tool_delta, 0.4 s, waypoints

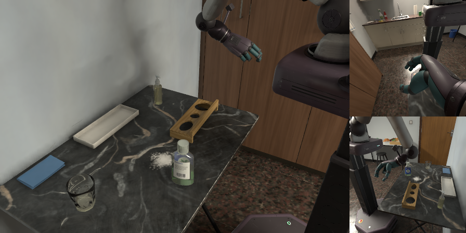R 310 454 1149, 57 73 37, 59 -5 -81, 51, tips 15 13 125, 24 78 126, 6 80 125, -10 40 67, -22 39 60. Base. Camera 1483, 0 54 84, 100 0 0

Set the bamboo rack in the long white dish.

R447483405515470476492t500506499i500498499m500495499r500501499l500500500 B500500500
